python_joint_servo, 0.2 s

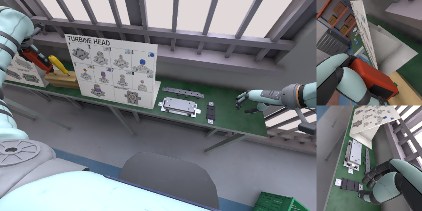R joints 46 89 -39 131 108 -57 9, 400 -217 943, 0 0 -100, 50 86 0, 14, tips 13 27 105, 20 53 105, 6 53 105. L joints 42 79 -18 59 75 -110 114, 461 718 954, 0 2 -100, 11 -99 -2, 65, tips 12 0 105, 18 -79 106, 4 -78 105. Torso joints 217. Base. Head 14 52. Camera 144 19 1322, 46 15 -87, 24 -97 -4
right.servo_j([0.801, 1.548, -0.673, 2.291, 1.880, -0.995, 0.153])
right.gripper.move(0.014)
right.move_thumb(0.013, 0.027, 0.105)
right.move_index(0.020, 0.053, 0.105)
right.move_middle(0.006, 0.053, 0.105)
left.servo_j([0.735, 1.371, -0.316, 1.024, 1.303, -1.917, 1.997])
left.gripper.move(0.065)
left.move_thumb(0.012, 0.000, 0.105)
left.move_index(0.018, -0.079, 0.106)
left.move_middle(0.004, -0.078, 0.105)
torso.move(0.217)
base.move(0.000, 0.000, 0.000)
head.move(0.245, 0.908)

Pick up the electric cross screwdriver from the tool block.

right.move_thumb(0.012, 0.026, 0.105)
left.gripper.move(0.060)
left.move_thumb(0.012, -0.005, 0.105)
left.move_index(0.018, -0.075, 0.106)
left.move_middle(0.004, -0.073, 0.105)
